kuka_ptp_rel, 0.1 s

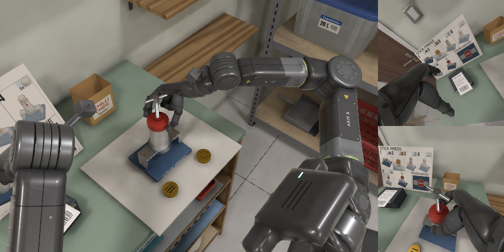R joints 144 69 -114 110 -86 51 -112, 555 -246 174, 13 58 -80, 98 -21 0, 64, tips 15 7 124, 24 86 126, 7 86 125, -10 41 65, -22 39 59. L joints 132 21 -77 72 79 -97 50, 600 91 298, 0 0 -100, -100 0 0, 96, tips 15 12 123, 21 -106 124, 4 -106 125, -13 -107 122, -28 -104 102. Torso joints 143. Base. Camera 199 253 858, 31 -58 -76, -87 -49 2

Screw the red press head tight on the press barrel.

R: PTP_REL {A1 -6.47, A2 -1.45, A3 6.59, A4 -6.05, A5 8.56, A6 4.17, A7 -14.34}
L: PTP_REL {A1 0.05, A2 -0.03, A3 0.01, A4 -0.06, A5 0.01, A6 -0.03, A7 -0.03}
